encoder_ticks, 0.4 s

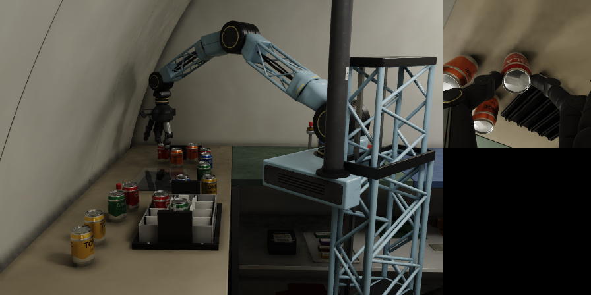R joints -4 54 5 64 -5 61 17, 920 98 943, 3 -1 -100, 99 -14 3, 42, tips 0 -34 176, 30 113 166, 0 31 178, -30 111 168. Torso joints 496. Base. Camera -753 1198 1362, 74 -64 -22, -65 -76 0
1998,2662,2101,2772,1986,2740,2247,42,0,-34,176,30,113,166,0,31,178,-30,111,168,496,0,0,2048

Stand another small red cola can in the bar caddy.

2010,2614,2126,2767,1976,2789,2248,27,0,-25,173,30,105,171,0,15,173,-30,101,174,496,0,0,2048
